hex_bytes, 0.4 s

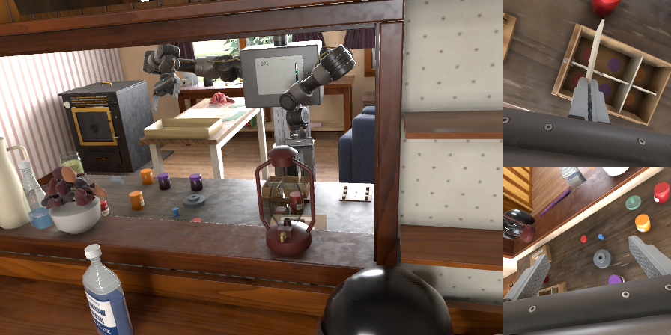R -395 363 1723, -4 58 -81, -86 39 33, 110. L 128 651 1579, -5 92 -38, -99 0 15, 2. Camera 753, -4 37 93, 100 10 0

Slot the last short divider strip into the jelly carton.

8008008008008008000007FB8C28127827FD943FFF
